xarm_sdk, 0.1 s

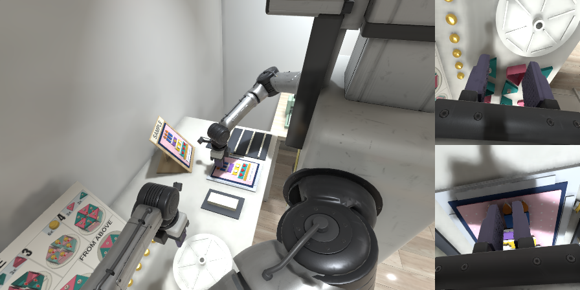R 401 -246 33, 0 0 -100, 6 -100 0, 16. L 354 192 183, 0 0 -100, -100 -6 0, 44. Base. Camera 111 383 763, 32 -67 -67, -92 -40 -4
right.set_servo_cartesian([401.0, -246.3, 32.8, 179.9, -0.1, 3.4])
right.set_gripper_position(143)
left.set_servo_cartesian([354.0, 192.5, 183.5, -180.0, 0.0, -86.4])
left.set_gripper_position(401)
base.move(0.0, 0.0, 0.0)

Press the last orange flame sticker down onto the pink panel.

right.set_servo_cartesian([406.9, -245.5, 33.3, 180.1, -2.4, 3.4])
right.set_gripper_position(0)
left.set_servo_cartesian([353.9, 192.7, 183.5, -180.0, 0.0, -86.4])
base.move(-0.1, 0.0, 0.0)
